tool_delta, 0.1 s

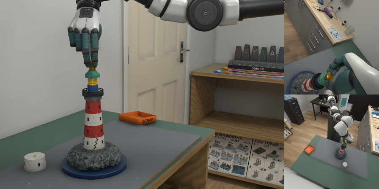R -127 121 913, 1 100 0, 0 0 -100, 17, tips 16 30 124, 24 62 125, 6 62 125, -10 42 56, -22 42 51. Base. Camera 1268, 0 22 97, 100 -1 0

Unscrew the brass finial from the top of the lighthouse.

R500500500500500518501t501498500i500502500m500502500r500500500l500500500 B500500500
